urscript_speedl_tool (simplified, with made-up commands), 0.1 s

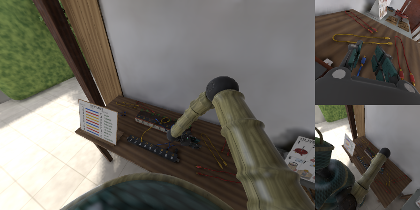R 320 795 424, 90 43 -7, -8 0 -100, 37. Base. Head 23 42. Camera 863, 0 66 75, 100 0 0

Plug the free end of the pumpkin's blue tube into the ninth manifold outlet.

speedl(in_tool([-0.076, 0.002, 0.057, 0.16, 0.10, -0.07]), a=5)
rq_move(182)
set_base([0.000, 0.000, 0.00])
set_head([0.00, 0.00])
